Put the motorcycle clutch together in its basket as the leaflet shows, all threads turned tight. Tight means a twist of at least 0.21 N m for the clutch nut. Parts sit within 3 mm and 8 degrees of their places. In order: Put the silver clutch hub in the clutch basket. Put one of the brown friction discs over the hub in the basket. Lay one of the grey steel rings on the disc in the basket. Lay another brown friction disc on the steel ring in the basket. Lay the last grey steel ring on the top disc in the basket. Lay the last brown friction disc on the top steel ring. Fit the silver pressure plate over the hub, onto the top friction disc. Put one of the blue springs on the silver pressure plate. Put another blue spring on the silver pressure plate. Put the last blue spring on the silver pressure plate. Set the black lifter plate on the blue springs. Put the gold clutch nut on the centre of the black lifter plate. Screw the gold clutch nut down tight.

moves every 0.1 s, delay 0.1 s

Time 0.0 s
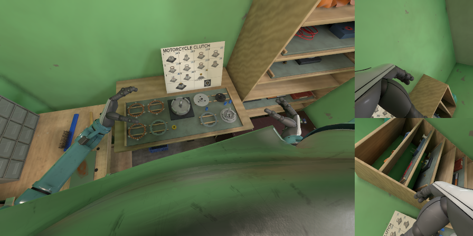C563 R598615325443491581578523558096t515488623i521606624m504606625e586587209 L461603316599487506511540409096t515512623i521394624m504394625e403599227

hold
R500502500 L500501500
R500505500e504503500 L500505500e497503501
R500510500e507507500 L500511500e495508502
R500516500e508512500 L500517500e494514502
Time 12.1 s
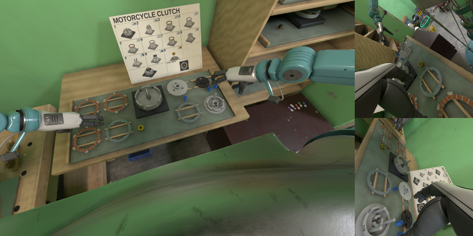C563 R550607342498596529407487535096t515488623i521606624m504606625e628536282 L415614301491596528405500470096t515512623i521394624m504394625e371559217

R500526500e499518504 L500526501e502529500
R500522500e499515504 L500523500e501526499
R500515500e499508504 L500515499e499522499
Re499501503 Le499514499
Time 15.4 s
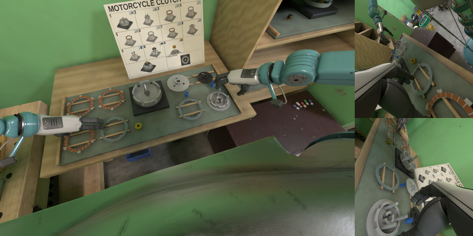C563 R551606339498596529407487535073t515503624i524589626m506592625e628531281 L416613297491596528405500470096t515512623i524395624m506394625e373562213

Rt500504500i500497500m500495500
Rt500507500m500498500
Rt500502500i500499500
Rt500506500i500497500m500497500
R501504501497500499500t500498500i500500499m500499500 Lt500495501i500508501m500506500
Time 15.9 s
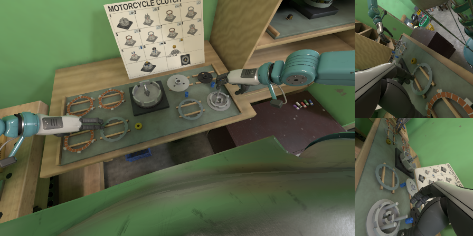C563 R551606339498596529407487535061t515510624i524585626m506586625e628531281 L416613297491596528405500470096t515512623i524395624m506394625e373562213

R501509503490500499500i500501500 Lt500490501i500514501m500511500
R501514504485500499500i500501500 Lt500488501i500514501m500512500
R500515504483499499500 Lt500487500i500511500m500512500
R499517503485499499500 Lt500488500i500511500m500512500
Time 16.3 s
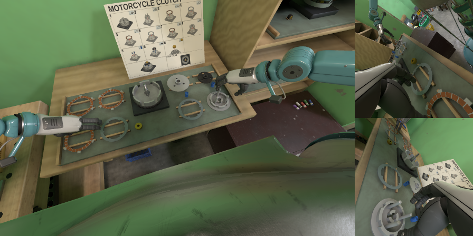C563 R552609339499598520407491536061t515509624i524585625m506585625e628540282 L416613298491596528405500470087t515505624i524405626m506401625e373562213

R499520501489499499500 Lt500488500i500511500m500512500
R500522500493500499500 Lt500487500i500511500m501512500
R500523500 Lt500488500i500512500m501512500
R500521501 Lt500490500i500512500m500512500
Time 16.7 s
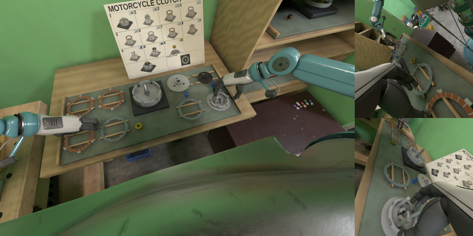C563 R551617339500600501406500535061t515509624i524585625m506585625e624556283 L416613297491596528405500470058t515491624i524419626m506416625e373562213

R500518500 Lt500491500i500513500m500512500
R500512500 Lt500491500i500506500m500512500
Lt500490500i500506500m500505500
R500502500 Lt500496500m500505500
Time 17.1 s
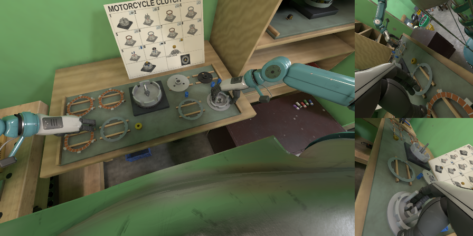C563 R551625339500600500407500536061t515509624i524585625m506585625e622560283 L416613297491596528405500470028t515477624i524435626m507433626e373562213

Rm500501500 Lt500496500m500502500
Lt500498499i500502499m500503499
Rt500503500i500497500m500498500 Lt500498500i500500499m500501500
Rt500505500i500495500m500495500 Lt500498500
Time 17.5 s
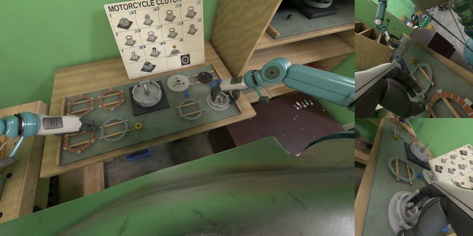C563 R551626339500600500407500536061t515508624i524585625m506585625e622561283 L416614298491596528405500470018t515471624i524438626m507437625e373562213

Rt500505500 Li500499500
Rt500505500i500501500m500495500
Rt500503500i500499500m500499500
Rt500512499i499495500m500496499
Rt501519497i499490499m500492498
Rt501521497i499489499m500491498
Rt501522497i499488499m500489498
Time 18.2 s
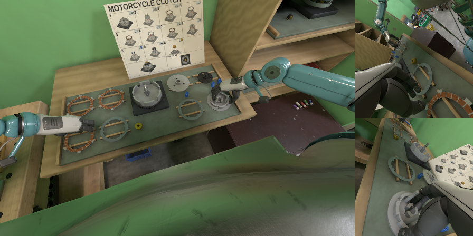C563 R551626339500600500407500536052t515514624i524582625m506581625e622561283 L416613297491596528405500470017t516469624i524437625m507437626e373562213

R500499500i499487499
R500498500m500489498
R500494500t502521496i499488499
R500490500
R500487500
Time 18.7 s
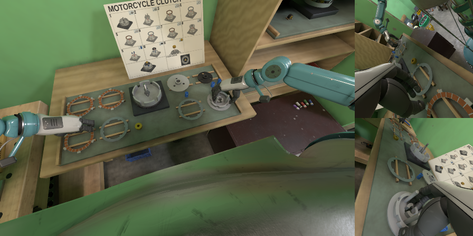C563 R551624339500600500407500536051t515514624i524581626m506580625e623560283 L416613297491596528405500470017t516469624i524437625m507437626e373562213

R500486501
R500490500
hold
R500499500
